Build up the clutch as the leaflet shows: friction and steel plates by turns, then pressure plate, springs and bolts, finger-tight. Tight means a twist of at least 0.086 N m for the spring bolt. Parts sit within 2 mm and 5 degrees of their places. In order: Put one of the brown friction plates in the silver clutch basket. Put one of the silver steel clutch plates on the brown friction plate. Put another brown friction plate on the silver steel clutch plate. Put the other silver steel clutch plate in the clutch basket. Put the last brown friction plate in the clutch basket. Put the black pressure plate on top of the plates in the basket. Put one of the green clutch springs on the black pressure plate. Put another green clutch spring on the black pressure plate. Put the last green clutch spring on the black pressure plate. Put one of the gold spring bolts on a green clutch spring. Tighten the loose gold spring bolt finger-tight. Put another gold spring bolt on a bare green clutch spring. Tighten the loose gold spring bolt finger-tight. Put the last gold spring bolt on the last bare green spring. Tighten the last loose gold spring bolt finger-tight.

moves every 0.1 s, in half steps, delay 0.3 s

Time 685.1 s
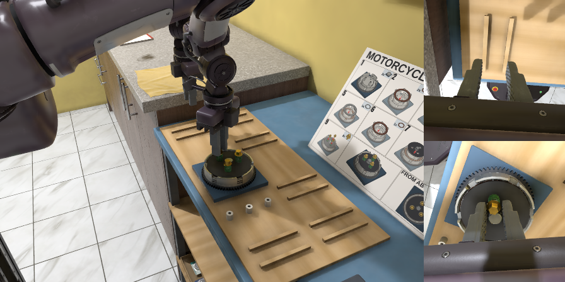C534 R501627427500600500556500583020e502517363 L481619479500600500541500409030e417518501

R499498496500386500500e499502504
R499498496500386500500e499502504
R499498497500386500500e499502504
R499498497500388500500e502506501
R499498497500386500500e502506501
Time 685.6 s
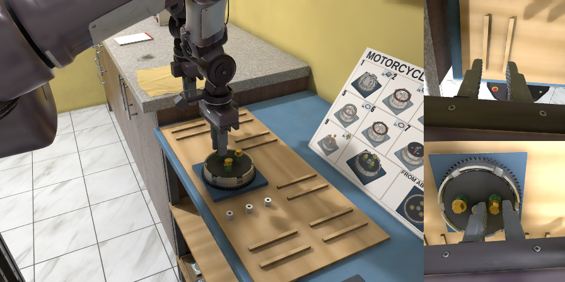C534 R501627427500600500443500582020e499512365 L481619479500600500541500409030e417518501

R499500497500386500500e499502504
R499498497500386500500e499502504
R499498497500386500500e499502502
R499498497500388500500e499504504
R499498497500388500500e499504504
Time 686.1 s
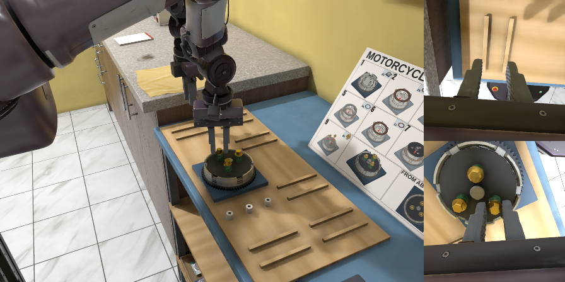C534 R501627427500600500401500488020e499512365 L481619479500600500541500409030e417518501

R499498497500394500500e499502504
R499498496500434500500
R497500497500478500500
R497500497
hold
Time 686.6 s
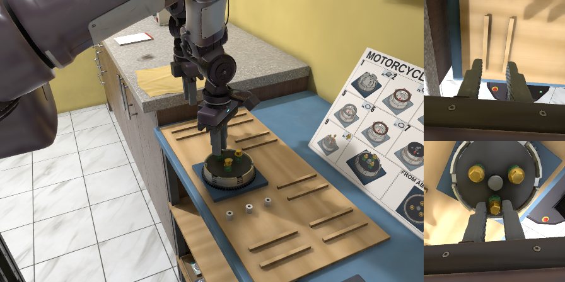C534 R501627427500600500458500409020e499512365 L481619479500600500541500409030e417518501

R499498497500500500480
hold
hold
hold
hold
hold
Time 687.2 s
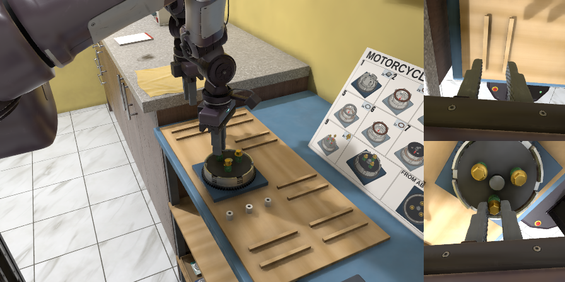C534 R501627427500600500462500408012e499511365 L481619479500600500541500409030e417518501

R499498497500510500500
R499498497500550500500
R499498497500590500500
R499498497500608500500
R499498497500614500500
R499498497502614501500
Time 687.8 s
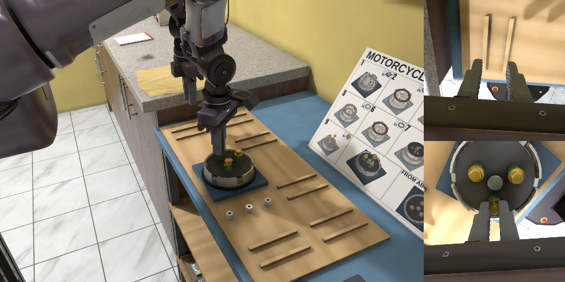C534 R501627427500600500447500415011e500513365 L481619479500600500541500409030e417518501

R499498497503612499500
R499498497501612498500
R498498499500614500500
R498498499502614501500
R498498499502612501500e504522495
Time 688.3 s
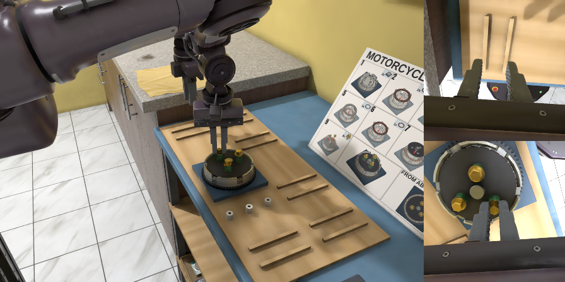C534 R501627427500600500400500506011e504523360 L481619479500600500541500409030e417518501

R498498499502614501500e499506502
R498498499500614500500e498500506
R498498499500612500500e498502506
R498498499500612500500e498500506
R498498499503614499500e500506500
